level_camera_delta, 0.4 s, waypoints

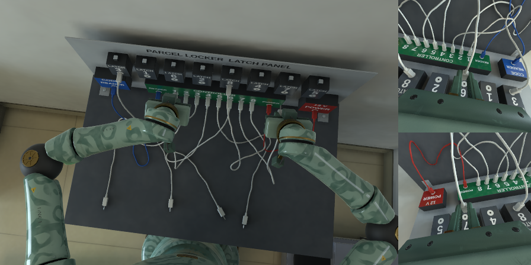R 225 953 246, 5 85 52, -100 1 7, 13. L -75 953 288, 8 85 52, -99 -1 16, 13. Base. Camera 1203, 0 98 21, 100 0 0

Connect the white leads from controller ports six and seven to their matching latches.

R505505524500506499487 L500504521501496500487 B500500500
